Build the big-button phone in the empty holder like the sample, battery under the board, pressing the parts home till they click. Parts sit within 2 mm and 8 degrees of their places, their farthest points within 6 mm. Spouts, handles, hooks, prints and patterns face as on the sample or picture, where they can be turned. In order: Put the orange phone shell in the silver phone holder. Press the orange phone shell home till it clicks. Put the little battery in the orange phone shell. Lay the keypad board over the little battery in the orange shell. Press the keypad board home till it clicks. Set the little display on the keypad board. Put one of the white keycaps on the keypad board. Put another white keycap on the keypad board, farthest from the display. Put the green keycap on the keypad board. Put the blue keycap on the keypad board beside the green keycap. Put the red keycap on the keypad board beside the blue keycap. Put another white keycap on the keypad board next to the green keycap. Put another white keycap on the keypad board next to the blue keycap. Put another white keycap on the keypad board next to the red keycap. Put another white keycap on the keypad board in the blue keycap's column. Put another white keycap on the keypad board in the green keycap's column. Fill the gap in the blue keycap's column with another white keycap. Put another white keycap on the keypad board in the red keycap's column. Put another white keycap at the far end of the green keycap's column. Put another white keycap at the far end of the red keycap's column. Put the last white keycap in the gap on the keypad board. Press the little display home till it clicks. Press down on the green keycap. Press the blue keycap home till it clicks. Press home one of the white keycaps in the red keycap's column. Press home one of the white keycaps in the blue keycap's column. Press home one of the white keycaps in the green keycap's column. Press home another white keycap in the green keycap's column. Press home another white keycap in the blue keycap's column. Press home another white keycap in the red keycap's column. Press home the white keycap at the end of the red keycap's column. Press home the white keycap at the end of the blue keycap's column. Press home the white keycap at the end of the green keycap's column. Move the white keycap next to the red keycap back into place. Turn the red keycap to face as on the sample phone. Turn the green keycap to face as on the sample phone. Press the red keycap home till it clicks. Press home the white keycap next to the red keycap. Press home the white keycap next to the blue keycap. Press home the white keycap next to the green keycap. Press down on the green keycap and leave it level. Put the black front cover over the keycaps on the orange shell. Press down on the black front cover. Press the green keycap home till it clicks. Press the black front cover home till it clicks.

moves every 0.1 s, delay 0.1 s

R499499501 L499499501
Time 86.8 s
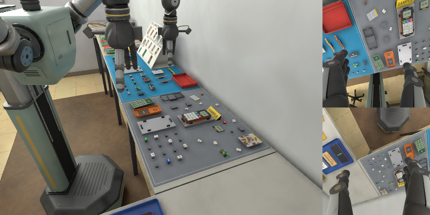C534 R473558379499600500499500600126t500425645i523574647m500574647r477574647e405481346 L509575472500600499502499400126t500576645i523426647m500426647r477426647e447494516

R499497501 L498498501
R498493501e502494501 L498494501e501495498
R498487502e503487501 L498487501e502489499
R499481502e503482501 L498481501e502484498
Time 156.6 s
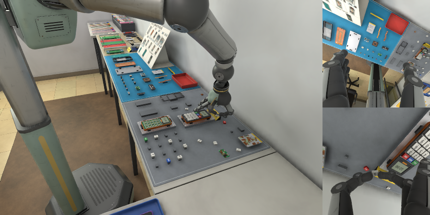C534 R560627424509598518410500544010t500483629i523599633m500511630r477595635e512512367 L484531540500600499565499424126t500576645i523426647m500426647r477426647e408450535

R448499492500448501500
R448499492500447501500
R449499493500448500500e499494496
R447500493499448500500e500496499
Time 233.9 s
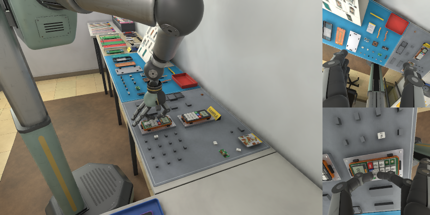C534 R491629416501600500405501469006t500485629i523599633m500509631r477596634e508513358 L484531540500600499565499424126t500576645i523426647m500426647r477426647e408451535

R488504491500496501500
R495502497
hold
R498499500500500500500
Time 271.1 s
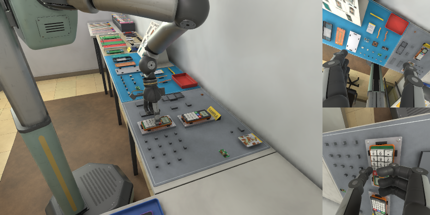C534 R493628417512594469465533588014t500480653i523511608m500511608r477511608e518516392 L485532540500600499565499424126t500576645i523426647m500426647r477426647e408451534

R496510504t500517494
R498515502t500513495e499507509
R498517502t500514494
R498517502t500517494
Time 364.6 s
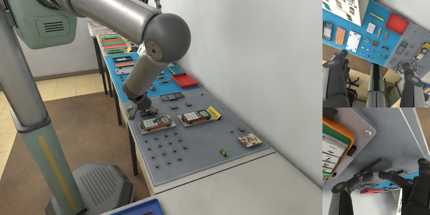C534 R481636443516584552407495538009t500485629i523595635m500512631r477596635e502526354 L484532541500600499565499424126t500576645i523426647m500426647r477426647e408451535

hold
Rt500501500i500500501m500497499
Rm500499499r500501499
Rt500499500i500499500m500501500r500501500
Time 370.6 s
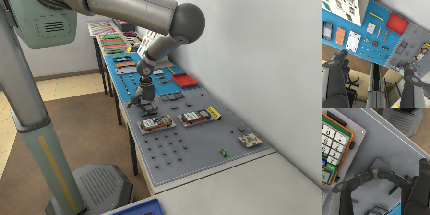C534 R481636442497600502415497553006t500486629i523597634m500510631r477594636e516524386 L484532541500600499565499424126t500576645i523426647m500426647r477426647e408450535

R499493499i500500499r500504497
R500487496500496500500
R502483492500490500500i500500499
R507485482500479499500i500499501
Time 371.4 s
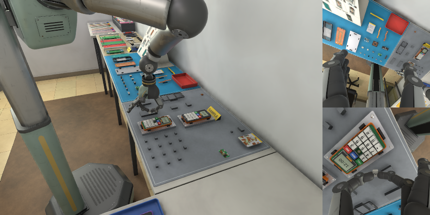C534 R486629430498600500400498509006t500486629i523595635m500510631r477598633e513517372 L484532541500600499565499424126t500576645i523426647m500426647r477426647e408450535

R510501476500471498500
R506502485499482499500
R502502494499492499500
R500501499500497500500
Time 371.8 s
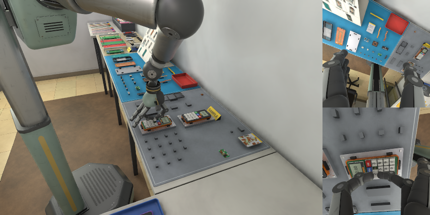C534 R492630418500600500406500465006t500486629i523595635m500510631r477598633e509514360 L484531540500600499565499424126t500576645i523426647m500426647r477426647e408451535

hold
hold
hold
R498502500e503499505
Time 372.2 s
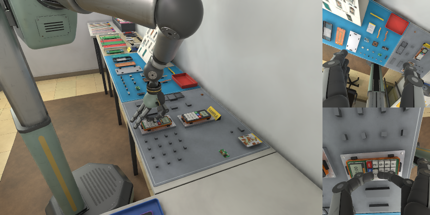C534 R492630418500600500407500463006t500486629i523595635m500510631r477598633e508514359 L484532541500600499565499424126t500576645i523426647m500426647r477426647e408451535

R497506500
R498506501
R499504500
R499502500
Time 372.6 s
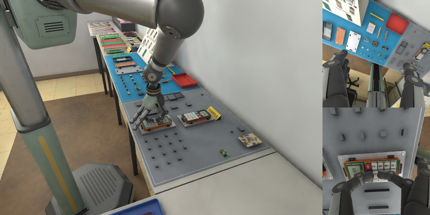C534 R491632418500600500407500463006t500486629i523595635m500510631r477598633e509515361 L484532541500600499565499424126t500576645i523426647m500426647r477426647e408451535

hold
hold
hold
Rt500501500m500498499
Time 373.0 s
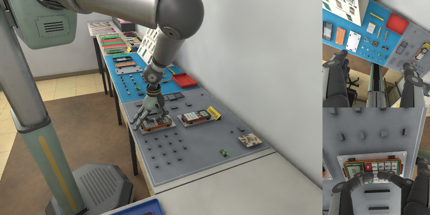C534 R492633418500600500407500463006t500486629i523595635m500509631r477598633e509515361 L484531541500600499565499424126t500576645i523426647m500426647r477426647e408451535

R499500499501500500500m500499500
Rt500499500m500501500
R498499499
R498495500500501500500t500498500m500502500
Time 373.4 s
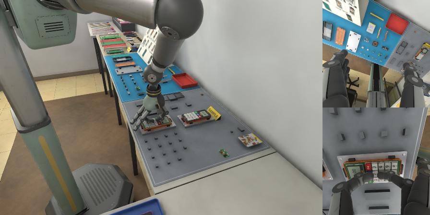C534 R492633418500600501407500463007t500485629i523595635m500510630r477598633e509515360 L484532541500600499565499424126t500576645i523426647m500426647r477426647e408451535

R499490500500504500500t500498500
R501484501500512500500t500497500i500502499m500505500r500501499
R502481502500521500500t500496500i500505496m500506500r500503498
R502486502500532500500t500498500i500505496r500504497
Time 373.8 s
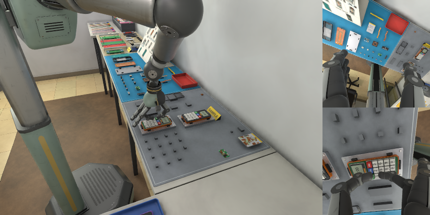C534 R492628418500600501403500475013t500483629i523597634m500513631r477598633e508513358 L484532541500600499565499424126t500576645i523426647m500426647r477426647e408451535

R505492503500542500500i500504496
R505497503500546500500i500504496r500503498
R506499503500547500500r500502498e503499506
R506499502500547501500i500502498e503498506
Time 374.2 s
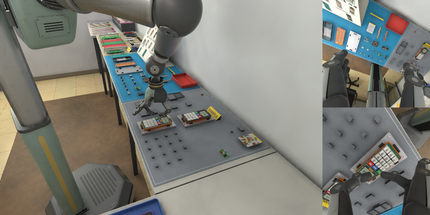C534 R495625419500600501407500537018t500481629i523598633m500517631r477601631e507513357 L484531541500600499565499424126t500576645i523426647m500426647r477426647e408451535

R505499503500546500500i500505496
R504499503500542500500
R503499502500534500500i500506494
R502499501500522500500i500503497
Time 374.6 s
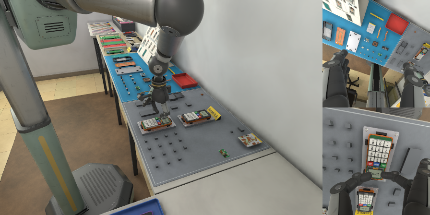C534 R497625420500600500449500586018t500481629i523600631m500517631r477602629e508513358 L484532541500600499565499424126t500576645i523426647m500426647r477426647e408451535

R500499501500511500500i500503497
R499499500
hold
hold
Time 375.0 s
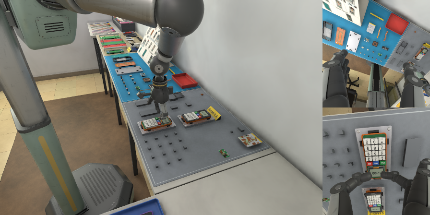C534 R498625421500600500463500593018t500481629i523600631m500517631r477602629e508513359 L484532541500600499565499424126t500576645i523426647m500426647r477426647e408451535

Rt500503502i500499500m500500502r500496503
Rt500515507i500480514m500497511r500476517
Rt500532509i500449524m500494520r500442527
Rt500546503i500432521m500493520r500422522
Rt500546493i500437510m500494512r500430510
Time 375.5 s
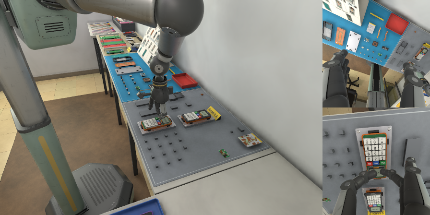C534 R498625421500600500463500593000t500505641i523553655m500516651r477553655e508513359 L484532541500600499565499424126t500576645i523426647m500426647r477426647e408451535

Rt500535488i500460501
Rt500524487i500480498m500489500
Rt500511492i500492498m500490499r500492498
Rt500505494i500492493m500475491r500493492
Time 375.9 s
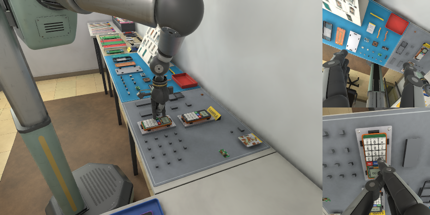C534 R498625421500600500463500593000t500522642i523509656m500533658r477511656e508513359 L484532541500600499565499424126t500576645i523426647m500426647r477426647e408451535

Rt500489501i500498477m500474474r500495476
Rt500483500i500503460m500478458r500502461
Rt500479501i500512461m500485461r500508466
Rm500486469
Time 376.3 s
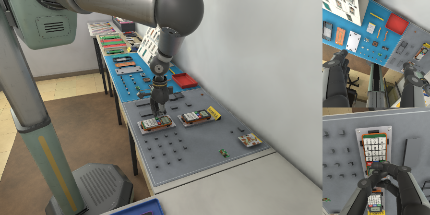C534 R498625421500600500463500593000t500516638i523501624m500528639r477503624e508513359 L484532541500600499565499424126t500576645i523426647m500426647r477426647e408451535

Rt500489502m500493483
Rt500494502m500500495r500504497
Rt500498501m500500496r500502496
R498500499496500499500t500499502m500499496
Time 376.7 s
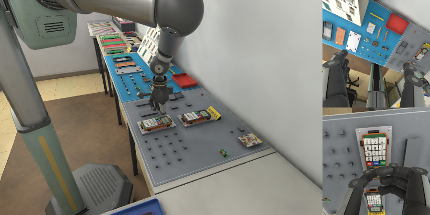C534 R498625421500600500463500593000t500499643i523510609m500514613r477511611e508513359 L484532541500600499565499424126t500576645i523426647m500426647r477426647e408451535

R496501496490500497500m500498496
R495502495486500495500
R496502495485500494500
R496502496486500494500t500501500e514507547
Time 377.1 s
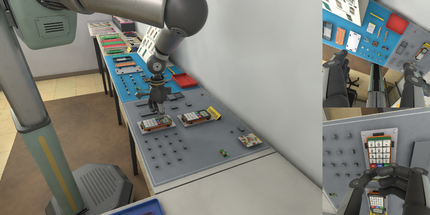C534 R497626418506599485463516591000t500499644i523511609m500512609r477511608e513515368 L484532541500600499565499424126t500576645i523426647m500426647r477426647e408451535

R496502495487501495500e511503550
R497504496490501496500m500499499e508501542
R498508498495500497500e503505524
R498511499t500501501e500507510
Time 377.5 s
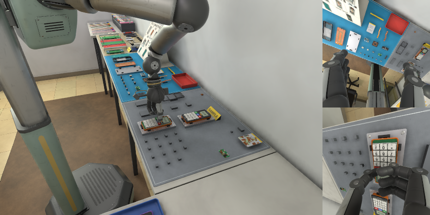C534 R497628416512594469466534588000t500499644i523511609m500512608r477511608e517517387 L484532541500600499565499424126t500576645i523426647m500426647r477426647e408451535

R498513499t500500501e499508504
R499515499e499508504
R499515499t500500502
hold
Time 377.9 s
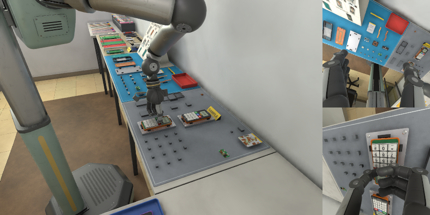C534 R497629416514594468466535587000t500500643i523511609m500511608r477511608e518518390 L483531541501600499565499424126t500576645i523426647m500426647r477426647e409450535

Rt500501503
hold
hold
R498501500t500501504
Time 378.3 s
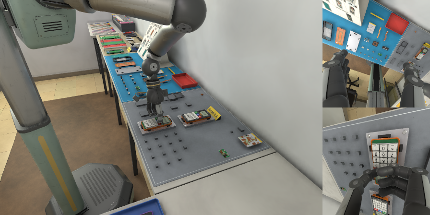C534 R497629416514594467466535587000t500500643i523511609m500511608r477511608e518518390 L483532541500600499565499424126t500576645i523426647m500426647r477426647e409451535

R497491499e502490498
R492492496t500502502e503488502
R487495496t500501500e501495505
R488498497t500500499e501498504
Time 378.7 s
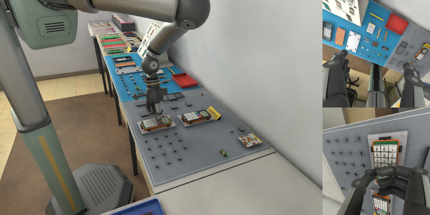C534 R495627416513594468465534587000t500500647i523511609m500511608r477511608e518515390 L485532541500600499565499424126t500576645i523426647m500426647r477426647e409451534

Re500500502
Rt500499499
R500500500
hold
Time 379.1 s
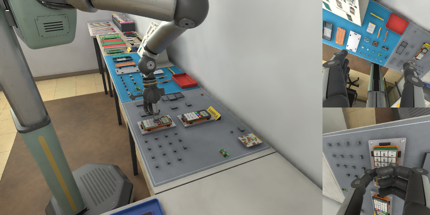C534 R493627415513594468466534587000t500500645i523511609m500511608r477511608e518515391 L484531541500600499565499424126t500576645i523426647m500426647r477426647e408450535

hold
R498505500
R498510500
R499512500
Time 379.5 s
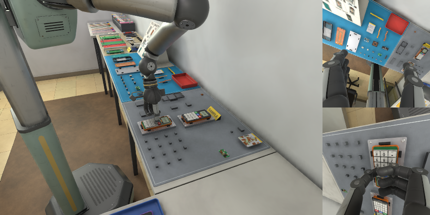C534 R493628415513594468466535587000t500500645i523511609m500511608r477511608e518516391 L484531541500600499565499424126t500576645i523426647m500426647r477426647e408450535

R499515500
R499516500t500501501
Rt500501502
Rt500501502
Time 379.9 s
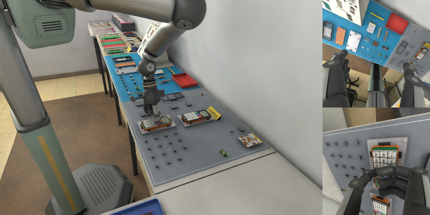C534 R493629415514594467465535587000t500498643i523511609m500511608r477511608e518517392 L483531541501600499565499424126t500576645i523426647m500426647r477426647e409450535

Rt500501503
hold
R499513499
R499502499
R498491500t500502503
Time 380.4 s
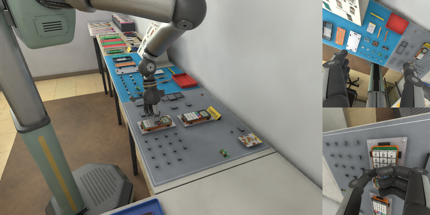C534 R493629415514594467465535587000t500498644i523511609m500511608r477511608e518517392 L483532541500600499565499424126t500576645i523426647m500426647r477426647e409451535

R496492506t500504501
R493496513t500502499
R493499511500500500500
hold
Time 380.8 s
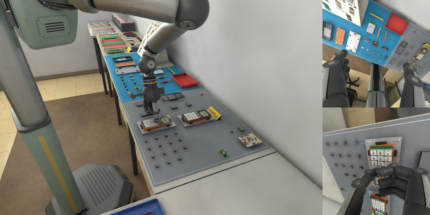C534 R493627418513594468465534587000t500500646i523511609m500511608r477511608e518516394 L484532540500600499565499424126t500576645i523426647m500426647r477426647e408451534

hold
hold
hold
hold
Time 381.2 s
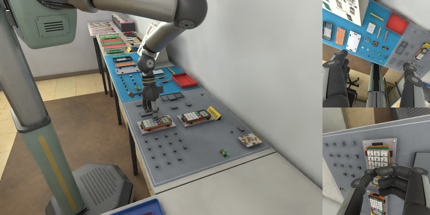C534 R492627419513594468465534587000t500501645i523511609m500511608r477511608e518517395 L484531541500600499565499424126t500576645i523426647m500426647r477426647e408450535

R498504500e500501504
R498510500e500503506
R499513500e499507504
R499516500
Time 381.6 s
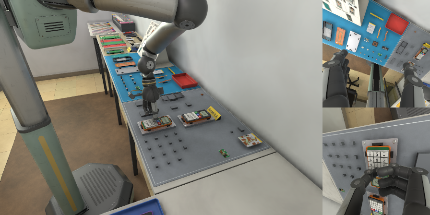C534 R492628419513594468465535587000t500500645i523511609m500511608r477511608e518517397 L484531541500600499565499424126t500576645i523426647m500426647r477426647e408450535

R499516500
hold
Rt500502501
Rt500502502
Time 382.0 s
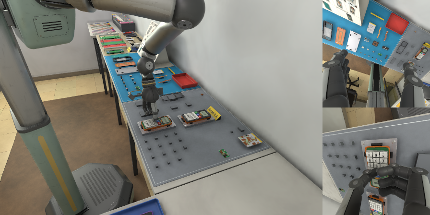C534 R492629419514594467465535587000t500498644i523511609m500511608r477511608e518518397 L483531541500600499565499424126t500576645i523426647m500426647r477426647e409451535

R499513499
R499502500
R499491501t500502503
R496492506t500504501
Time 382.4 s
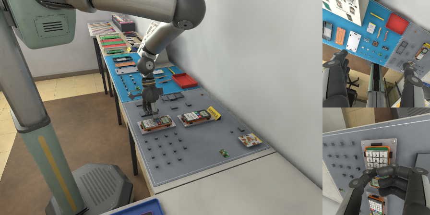C534 R492628419513594468465535587000t500498645i523511609m500511608r477511608e518517397 L483532541500600499565499424126t500576645i523426647m500426647r477426647e409451534

R492496513t500502499e501495520
R493499511e501495519
Rt500500499
hold
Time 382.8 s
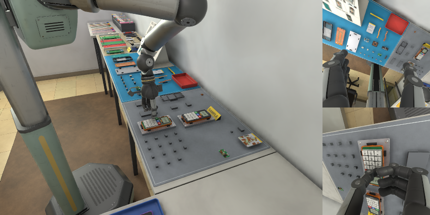C534 R490627423513594468465534587000t500501646i523511609m500511608r477511608e519515402 L484531541500600499565499424126t500576645i523426647m500426647r477426647e408450535

Rt500499500
hold
hold
R498504500
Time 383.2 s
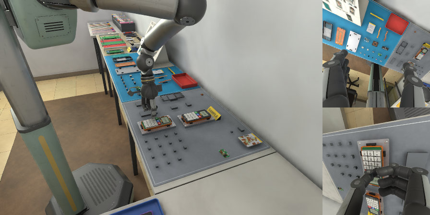C534 R490627423513594468465534587000t500500645i523511609m500511608r477511608e519515402 L484531540500600499565499424126t500576645i523426647m500426647r477426647e408450535

R498510500
R499513500
R499516500
R499516500
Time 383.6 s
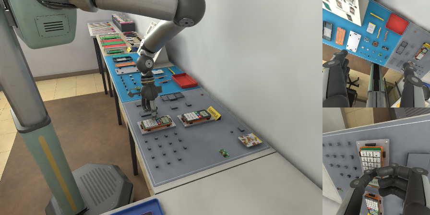C534 R490629423513594468465535587000t500499644i523511609m500511608r477511608e518517403 L483531541500600499565499424126t500576645i523426647m500426647r477426647e408450535

hold
Rt500501502
hold
R499512499t500501503
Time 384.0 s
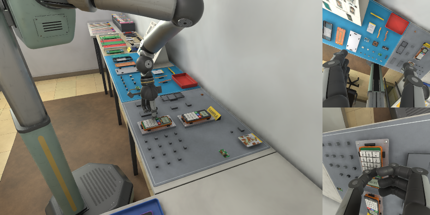C534 R490629423514593467465535587000t500498643i523511609m500511608r477511608e518517403 L483532541500600499565499424126t500576645i523426647m500426647r477426647e409451535

R499501499
R500491500
R505492502t500504501
R509496505t500503499
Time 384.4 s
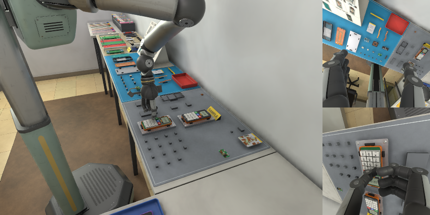C534 R490628423513594468465535587000t500498646i523511609m500511608r477511608e518516402 L484532541500600499565499424126t500576645i523426647m500426647r477426647e409451534

R506499503t500501499
Rt500500499
hold
hold
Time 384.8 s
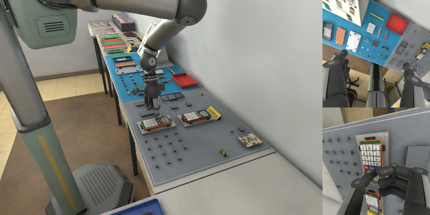C534 R493627425513594468465534587000t500500645i523511609m500511608r477511608e519515401 L484531541500600499565499424126t500576645i523426647m500426647r477426647e408450535

R499503500
R499505500
R498504500
hold
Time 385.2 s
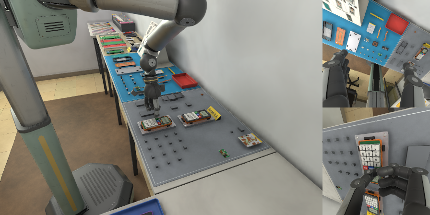C534 R494628425513594468465534587000t500500645i523511609m500511608r477511608e519516402 L484531541500600499565499424126t500576645i523426647m500426647r477426647e408450535

hold
R499501499
R499501498
hold
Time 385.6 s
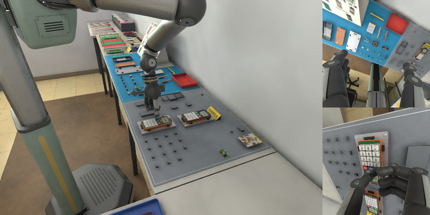C534 R493628425513594468465534587000t500500645i523511609m500511608r477511608e519516402 L484531541500600499565499424126t500576645i523426647m500426647r477426647e408450535

R499503499
R498506499
R498511500
R498516500
